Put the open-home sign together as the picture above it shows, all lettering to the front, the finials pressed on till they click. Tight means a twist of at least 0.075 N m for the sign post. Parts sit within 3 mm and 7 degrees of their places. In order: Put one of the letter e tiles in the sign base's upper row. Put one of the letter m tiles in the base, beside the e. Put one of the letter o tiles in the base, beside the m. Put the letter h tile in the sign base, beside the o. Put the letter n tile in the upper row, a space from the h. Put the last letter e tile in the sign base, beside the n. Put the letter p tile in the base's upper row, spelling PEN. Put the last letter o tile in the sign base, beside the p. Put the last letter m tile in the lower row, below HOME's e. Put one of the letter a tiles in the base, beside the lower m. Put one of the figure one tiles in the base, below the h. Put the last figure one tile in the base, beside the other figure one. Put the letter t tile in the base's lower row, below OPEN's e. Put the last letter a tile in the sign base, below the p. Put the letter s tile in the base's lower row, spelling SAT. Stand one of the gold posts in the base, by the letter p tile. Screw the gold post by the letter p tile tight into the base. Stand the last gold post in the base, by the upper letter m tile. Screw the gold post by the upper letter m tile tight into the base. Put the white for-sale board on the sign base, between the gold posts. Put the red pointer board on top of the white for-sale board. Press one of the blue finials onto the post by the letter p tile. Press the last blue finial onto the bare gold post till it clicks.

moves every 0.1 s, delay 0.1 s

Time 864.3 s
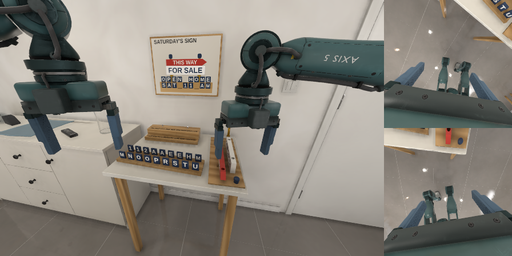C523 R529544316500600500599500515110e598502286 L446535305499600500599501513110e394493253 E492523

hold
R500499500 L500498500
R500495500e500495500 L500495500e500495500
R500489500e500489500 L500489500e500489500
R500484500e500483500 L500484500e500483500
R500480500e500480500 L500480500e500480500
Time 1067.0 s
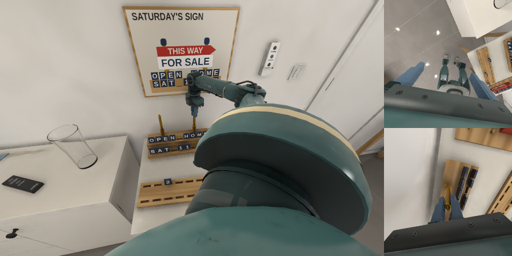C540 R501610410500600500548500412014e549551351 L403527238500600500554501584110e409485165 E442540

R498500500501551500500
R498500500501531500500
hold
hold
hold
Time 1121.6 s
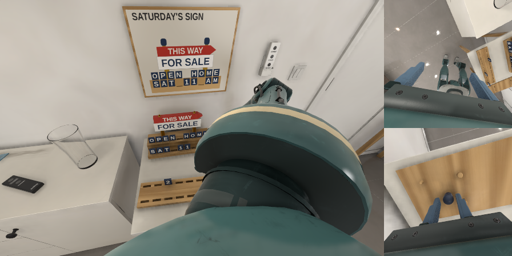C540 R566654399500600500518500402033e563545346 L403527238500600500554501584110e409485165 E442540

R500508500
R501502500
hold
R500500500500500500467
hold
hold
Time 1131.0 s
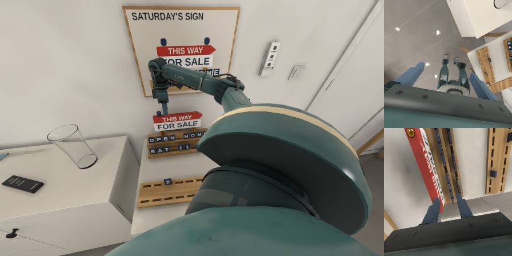C540 R467591389500600501517501402039e534546355 L403527238500600500554500584110e409485165 E442540

R551515484
R552516487
R551516488
R551515488
R551515488
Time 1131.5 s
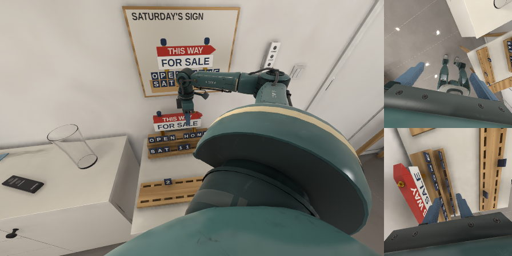C540 R495599380500600501517501401039e563537346 L403527238500600500554500584110e409485165 E442540

R551516488
R551516488e527477474
R551515488e526480472
R551515488
R551515488499500500500
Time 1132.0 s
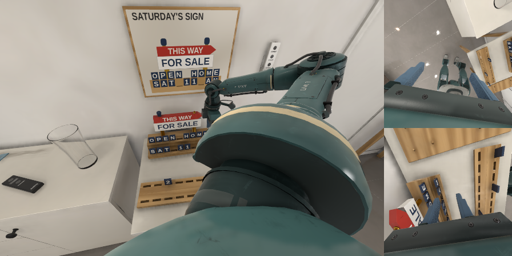C540 R524607373500600501517501401039e580524331 L403527238500600500554500584110e409485165 E442540

R551515488
R551516488
R551516488e512491478
R550515485e512494478
R549516482e511495479
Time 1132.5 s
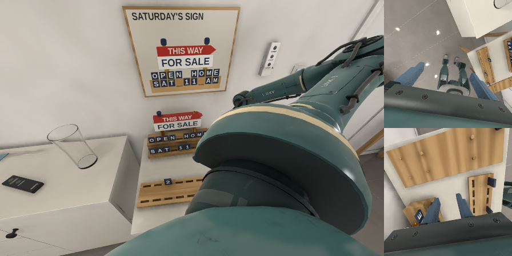C540 R552616367500600500517500401039e588515318 L403527238500600500554500584110e409485165 E442540

R546517477e510495479
R542518471e509498480
R537518465e509497478
R532517461
R527517457
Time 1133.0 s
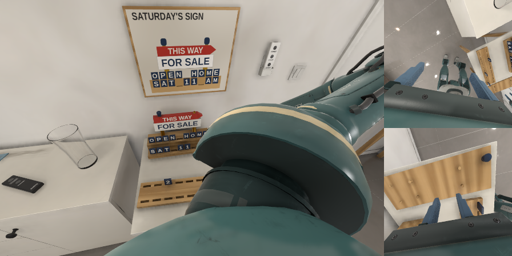C540 R575625355500600500517500401039e594513306 L403527238500600500554501584110e409485165 E442540

R523517455e498489495
R522516454e493487505
R522516454e494492508
R518514461e498499504
R514510471e502503498
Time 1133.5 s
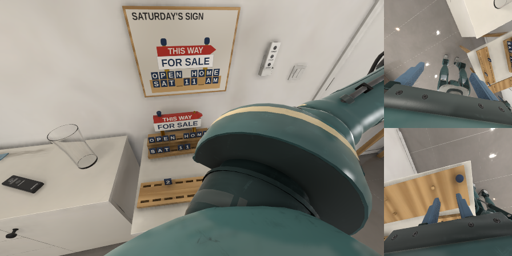C540 R591636328500600500517500401039e593509304 L403527238500600500554501584110e409485165 E442540

R508505484e502503497
R503502495e501501499
hold
R500500500
hold
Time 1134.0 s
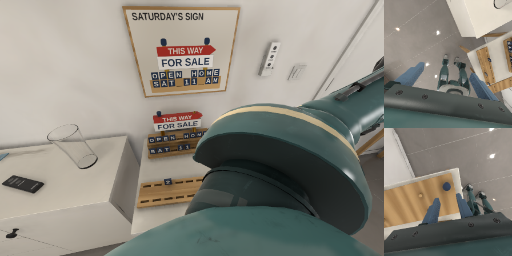C540 R594639320500600500517500401039e594510303 L403527238500600500554501584110e409485165 E442540

R500504500e500504500 L500504500e500504500
R500511500e500511500 L500511500e500512500
R500517500e500517500 L500517500e500518500
R500517500e500517499 L500518500e500518500
R500513500e500513499 L500513500e500514500
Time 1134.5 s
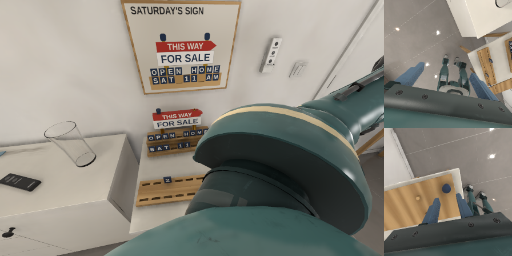C540 R594639320500600500517500401039e594509303 L403527238500600500554501584110e409484165 E442540

Re500506499
L500501500
hold
hold
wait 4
R505505501
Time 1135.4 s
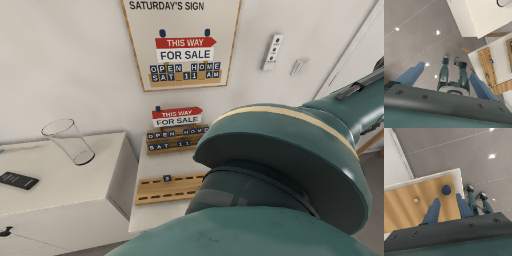C540 R594639320500600500517500401039e594510303 L403527238500600500554501584110e409485165 E442540

R509510502
R508515502500500501500
R505518501500500501494
R502518500e510522487
R500516500e513524473
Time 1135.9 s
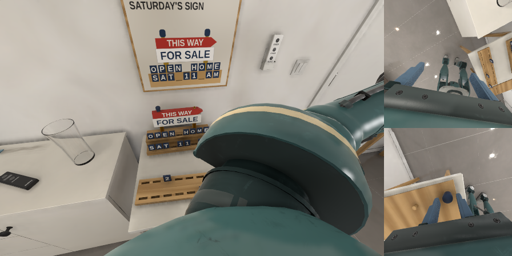C540 R598645321499600500517500401039e597517300 L403527238500600500554500584110e409485165 E442540

R501509499e508515480
Re502505494
hold
R499500501500500500467
hold
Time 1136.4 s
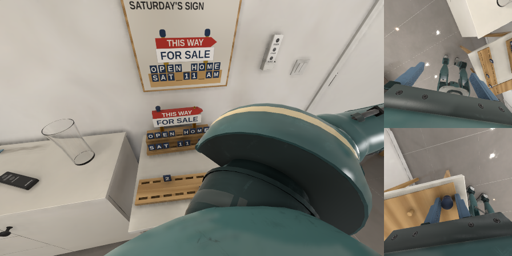C540 R598649321500600500517500401033e600524293 L403527238500600500554500584110e409485165 E442540

R500500500
hold
R500498500
R500488500
R499477503e494476503
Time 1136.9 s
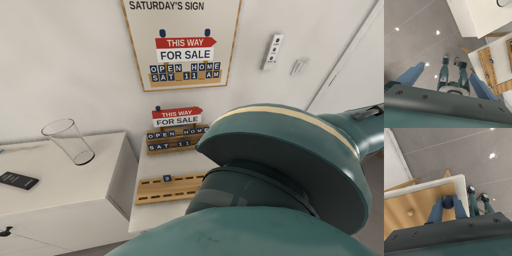C540 R598649321500600500517500401024e600523293 L403527238500600500554501584110e409485165 E442540

R496472513e490472512
R491473525e491479511
R487477537e494490510
R485480546e494496515
R484482549e494500519
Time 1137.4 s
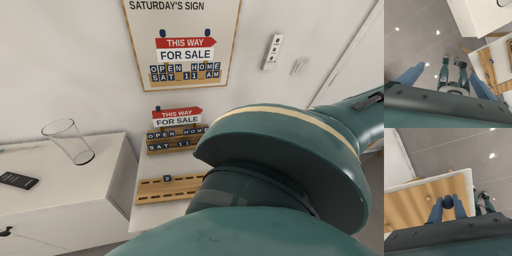C540 R594635331499600500517500401024e596512297 L403527238500600500554501584110e409485165 E442540

R483483549e494502520
R483482549e494504520
R482482549e493505521
R478481546e492504521
R474479543500500499500e491504521
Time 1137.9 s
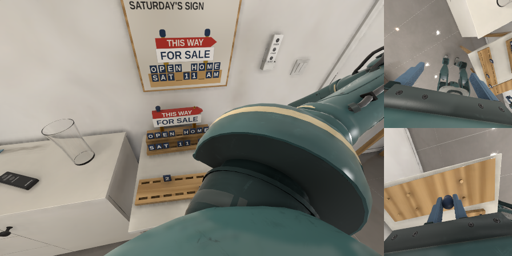C540 R584625358499600500517500401024e593513308 L403527238500600500554501584110e409485165 E442540

R469478539
R465477535
R460477529
R457477523
R455476519e491504514
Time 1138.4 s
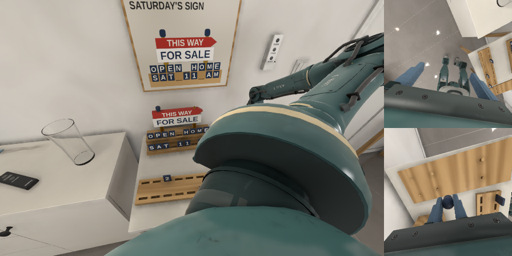C540 R566612378500600499517499401024e587514320 L403527238500600500554501584110e409485165 E442540

R454476517e491507515
R453476516e489508517
R453477516e487512520
R453477517
R453476517501500500500
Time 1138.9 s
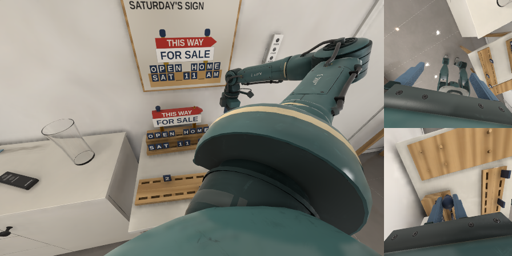C540 R540599388500600499517499401024e581518329 L403527238500600500554501584110e409485165 E442540

R453477516
R454477516
R456480519
R459483523
R466489527
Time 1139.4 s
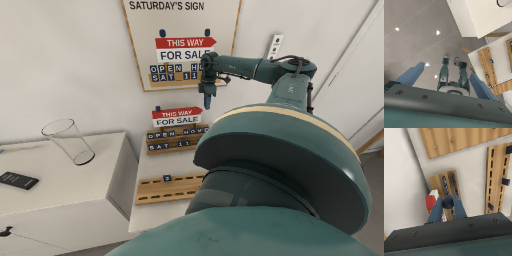C540 R515586397500600500517500401024e567532343 L403527238500600500554501584110e409485165 E442540

R473496529
R482503523501500500500
R490507514
R497506507
hold
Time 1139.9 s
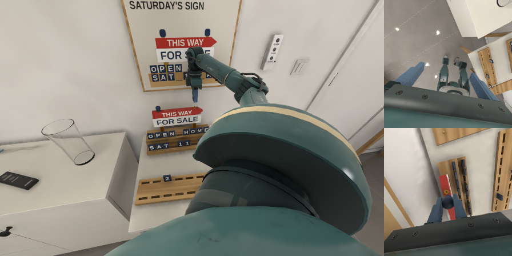C540 R502584409500600499517499401024e548546352 L403527238500600500554501584110e409485165 E442540

hold
hold
hold
R499505500
R498510500
R498513501
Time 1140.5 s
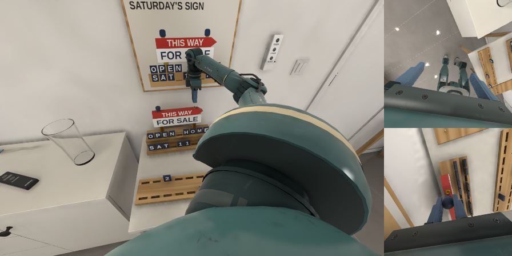C540 R501585410500600500517500401024e547546352 L403527238500600500554501584110e409485165 E442540

R500514500
R500512500
R500508500
R500506500
R500505500
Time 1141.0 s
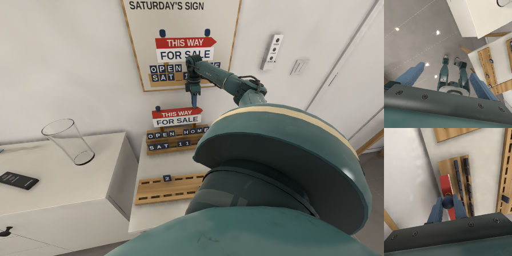C540 R501592410500600500517500401024e548548352 L403527238500600500554501584110e409485165 E442540

R500503500
hold
hold
R500498500
R500495500
R501495500
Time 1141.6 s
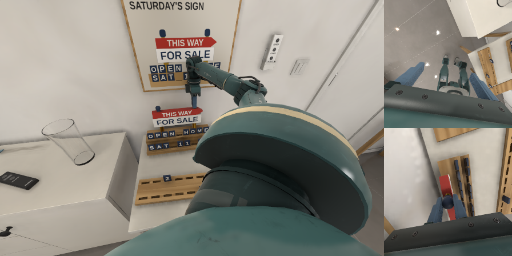C540 R501593410500600500517500401024e548548352 L403527238500600500554501584110e409485165 E442540

R502498500
R502501500
R501503500
R500504500
R500504500
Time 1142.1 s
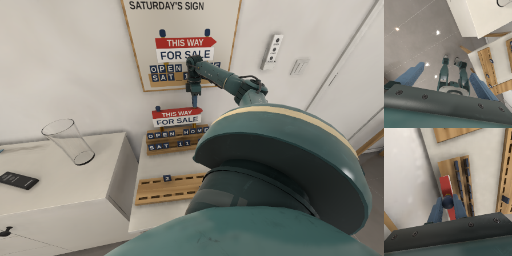C540 R501592410500600500517500401024e549547351 L403527238500600500554501584110e409485165 E442540

R500503500
hold
hold
hold
R500501500
R500502500
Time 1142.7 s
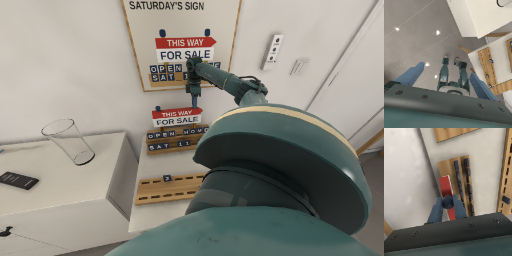C540 R501594410500600500517500401024e549548351 L403527238500600500554501584110e409485165 E442540

R500503501
R500504501
R500504500
R500504500
R500506500
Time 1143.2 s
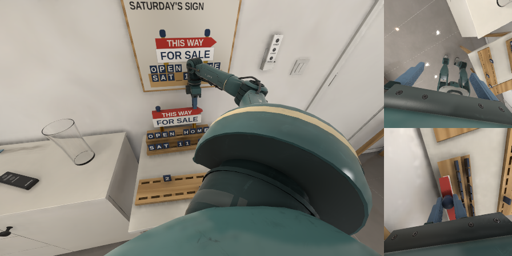C540 R501595410499600500517500401024e549548352 L403527238500600500554500584110e409485166 E442540

R500507500
R500509500
R500511500
R500512500
R500513501
R500502502500500500500
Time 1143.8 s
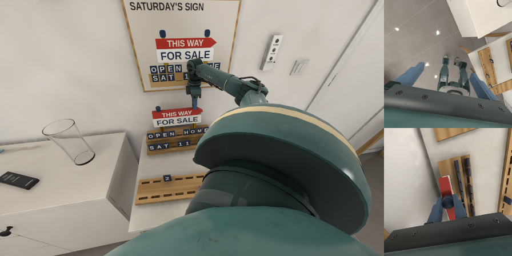C540 R501595411499600501517501401024e549548352 L403527238500600500554500584110e409485166 E442540

R500502501
R500502501500500500500
hold
hold
hold
R500500500500500499500
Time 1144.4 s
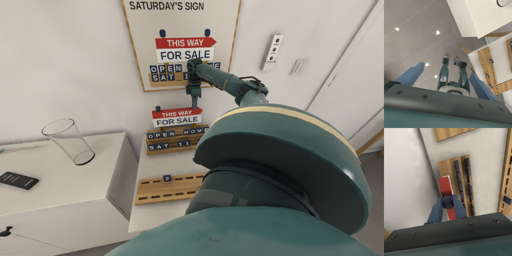C540 R502595410499600500517500401024e549548351 L403527238500600500554500584110e409485166 E442540

R500498500
hold
hold
R500498500500500500515
hold
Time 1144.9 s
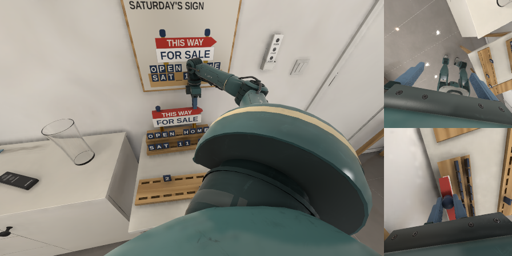C540 R502595410500600500517500401025e549548351 L403527238500600500554501584110e409485165 E442540

R500498500
hold
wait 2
R500499500
R500490500
R500480499
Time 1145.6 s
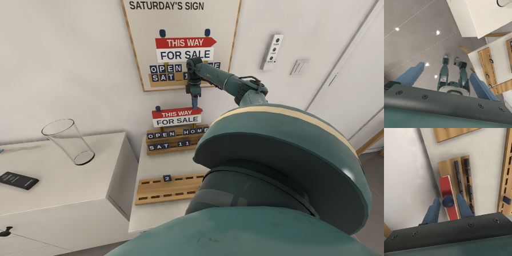C540 R501594410500600500517500401039e549548351 L403527238500600500554501584110e409485165 E442540

R503475494
R507475487500500500540
R513483475500500500540
R519492463500500500537
R522497457
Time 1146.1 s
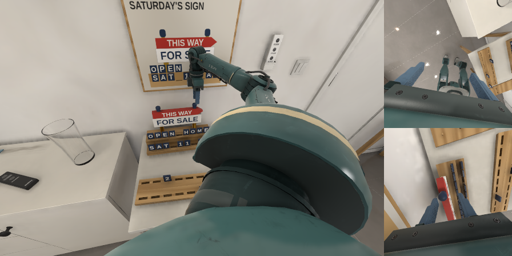C540 R504583406500600501517501401048e556542349 L403527238500600500554501584110e409485165 E442540

R522498454
R522498453
R522498455498500501500
R518499464
R513500475
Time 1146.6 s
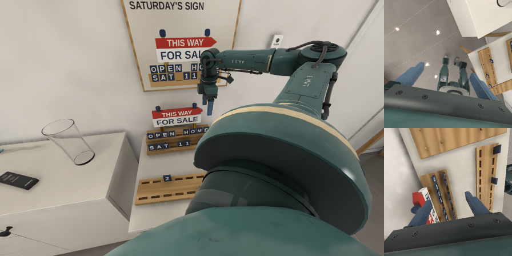C540 R517581380500600501517501401080e577519333 L403527238500600500554501584110e409485166 E442540

R507500487
hold
hold
hold
hold
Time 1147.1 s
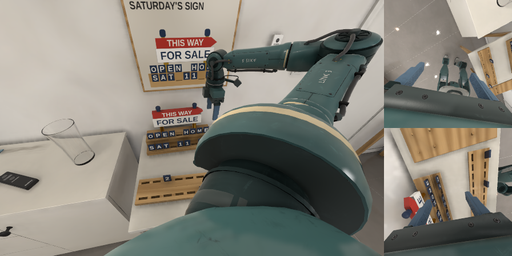C540 R521581373499600500517500401080e580514327 L403527238500600500554501584110e409485165 E442540

hold
hold
hold
hold
hold
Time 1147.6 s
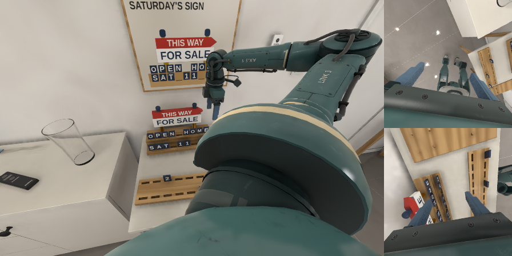C540 R521581373499600500517500401080e580514328 L403527238500600500554501584110e409485165 E442540

hold
hold
hold
hold
hold
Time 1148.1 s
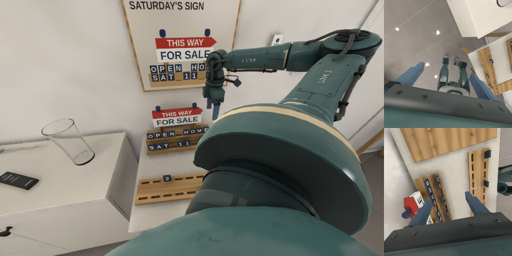C540 R521581373500600500517500401080e580514328 L403527238500600500554501584110e409485165 E442540

done
